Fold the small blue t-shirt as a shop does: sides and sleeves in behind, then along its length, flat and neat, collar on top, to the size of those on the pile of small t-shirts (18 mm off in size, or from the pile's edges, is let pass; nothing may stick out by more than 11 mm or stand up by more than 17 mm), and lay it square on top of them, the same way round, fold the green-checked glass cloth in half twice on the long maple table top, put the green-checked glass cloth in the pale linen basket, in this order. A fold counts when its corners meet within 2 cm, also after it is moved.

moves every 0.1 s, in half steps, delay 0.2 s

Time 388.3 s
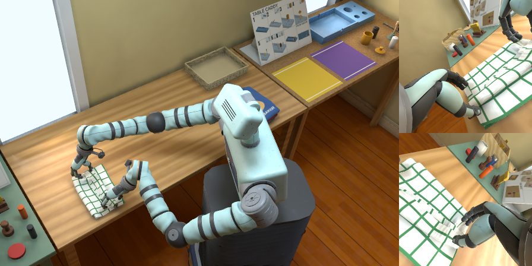C546 R399859531522597514418526449035t512516605i518563605m503563605e472821572 L431860498484598509581508558051t513492604i518429605m504429605e498831446

R504508499 L504516499
R504504499 L501508499
L501502499
hold
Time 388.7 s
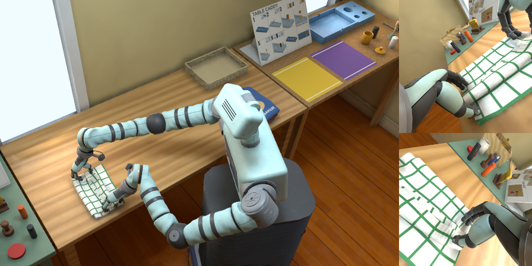C546 R399862531522597514418526449035t512516605i518563605m503563605e473822571 L431865498484598509581508558051t513492604i518429605m504429605e499832445

hold
L501500499503498497500
L501500499506498495500t500501500
hold
hold
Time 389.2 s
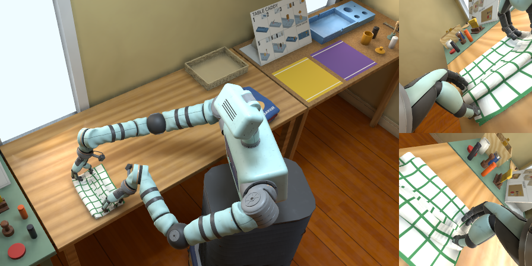C546 R399862531522597514418526449035t512516605i518563605m503563605e473822571 L431866498485598510581506559051t513493604i518429605m504429605e499832446

hold
Lt500506500i500495500m500494500
L501500499t500512500i500491500m500489500
Lt500513500m500488500
Lt500512499m500490500
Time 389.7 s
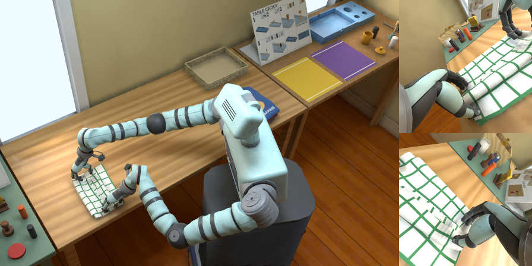C546 R399862531522597514418526449035t512516605i518563605m503563605e473822571 L431866498486598512581504559053t513493604i518428605m504428605e499832445

hold
Lt500503499i500501500m500499500
Lt500494501i500504500m500504500
Lt500488502i499507501m500506500
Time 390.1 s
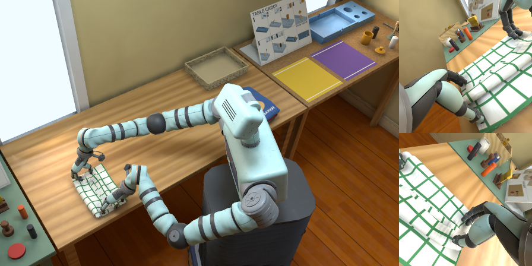C546 R399862531522597514418526449035t512516605i518563605m503563605e473822571 L431866498486598512581504559075t513505604i518420605m504415605e499832445

Lt500484502i499508501m500507500
Lt499488501
Lt499494500i500502500m500502500
Lt499499499i500499499
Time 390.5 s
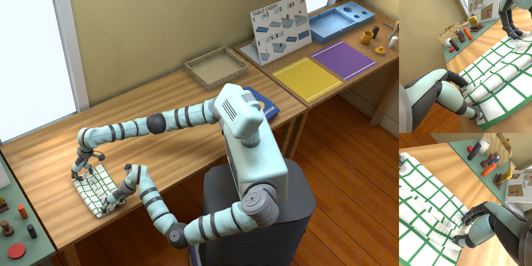C546 R399862531522597514418526449035t512516605i518563605m503563605e473822571 L431866498486598512581504559060t514497606i517427606m504421605e499832445

Lt499501499
Lm500501500
Li501500500m500502500
hold
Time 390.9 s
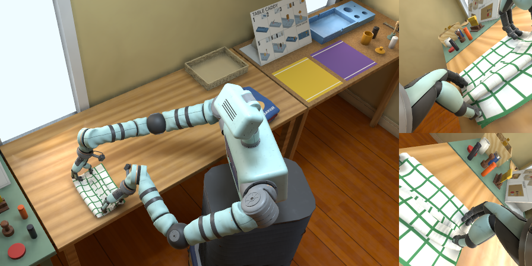C546 R399862531522597514418526449035t512516605i518563605m503563605e473822571 L431866498487598512581504559059t514496605i517427605m504422605e499832445

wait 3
Lt499500500
L504498499
hold
L503496500
hold
hold
L503494497
L501490499500500497500
L500488500502502490500
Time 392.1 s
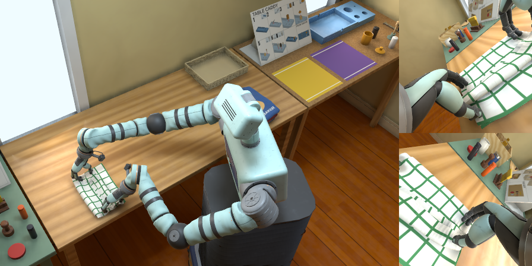C546 R399862531522597514418526449035t512516605i518563605m503563605e473822571 L431866498486598512581504559058t513496605i518427605m504424605e499832445

L497488500502504485500t500503500i500495500m500498500
L497488500502504482500t500506500i500492500m500495500
L497486500504502480500
L497488500504502480500
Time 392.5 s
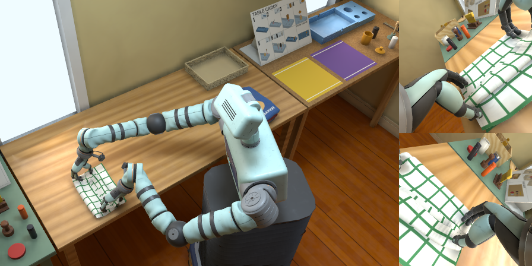C546 R399862531522597514418526449035t512516605i518563605m503563605e473822571 L430864498495599513582497557061t513498605i518425606m504423605e498831447

L496488498504504480500
L497488500504504480500
L497488500504502480500
L496488498504502480500
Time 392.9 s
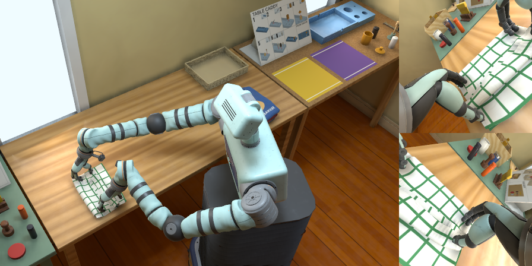C546 R399862531522597514418526449035t512516605i518563605m503563605e473822571 L429862498511598515581482555070t513502605i518420606m504419605e496827450

L497488500504504483500
L501492499502502490500
hold
hold
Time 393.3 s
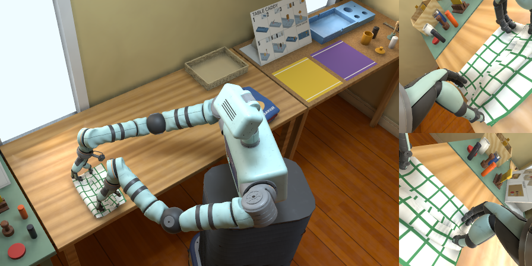C546 R399862531522597514418526449035t512516605i518563605m503563605e473822571 L429860499525595517579470553071t513502605i518420606m504419605e493821454

hold
R506498497 L506498500
R507498496 L508500503
R510498496 L513502505
R511500498 L514502506
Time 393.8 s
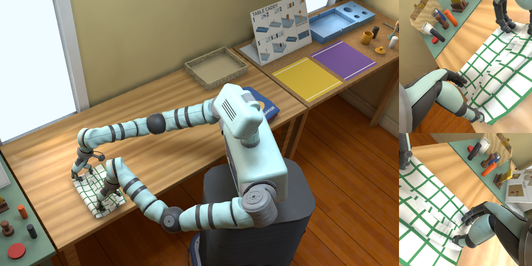C546 R399863531522597514418526449035t512516605i518563605m503563605e473822571 L429860499525595517579469553071t513502605i518420606m504419605e493821455

R513498502 L517500509
R515496505 L518498511
R518496508 L518498508
R521498514 L518496508e500500497
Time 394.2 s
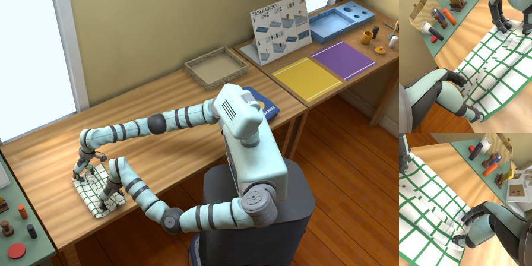C546 R401863531522597514418526449035t512516605i518563605m503563605e474823572 L432861501525595517579470553071t513502605i518420606m504419605e494823455

R523496514 L518496511
R523496514 L518496511
R521496514 L517498509
R522496512 L517496509
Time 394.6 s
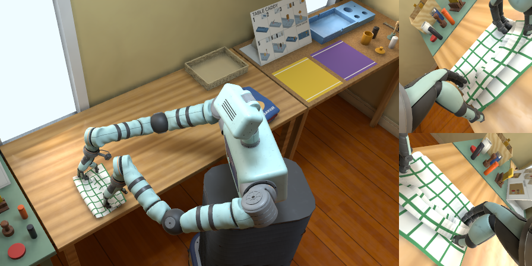C546 R405863534521597514418525449035t512516605i518563605m503563605e476827577 L435861503525595517579470553071t513502605i518420606m504419605e495824455

R521496511 L519496509
R519496512 L519496509
R519496512 L518496511
R519498512 L518498511e497496497
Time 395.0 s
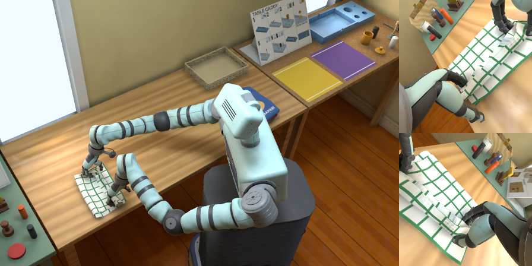C546 R409863537521597514418525449035t512516605i518563605m503563605e478829582 L438861506525595517579470553071t513502605i518419606m504419605e496826455

R518496511 L519498509e495492494
R518496511 L518496508e496492496
R518496511 L517494509e496492498
R517498509 L515496508e496492498
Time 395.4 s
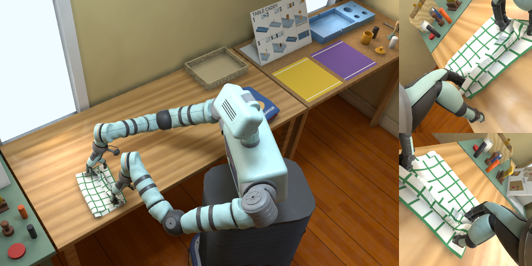C546 R413863540521597514418525449035t512516605i518563605m503563605e481831586 L442862508525595517579470553071t513502605i518419606m504419605e495826455

R514496506 L514496506e494490497
R510496505 L511496503e494490497
hold
R504496499
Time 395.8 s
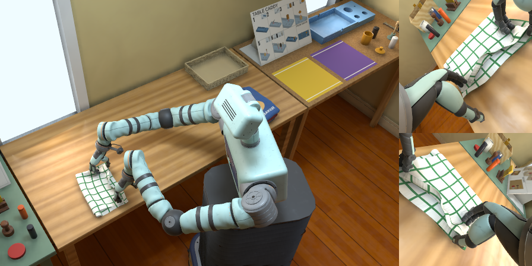C546 R416863542522597514418525449035t512516605i518563605m503563605e483832589 L445862510525595517579470553071t513502605i518419606m504419605e494824454

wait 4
R504494502 L507496502
R507492502 L511496506
R510492505 L515498508
R511492506 L517498509
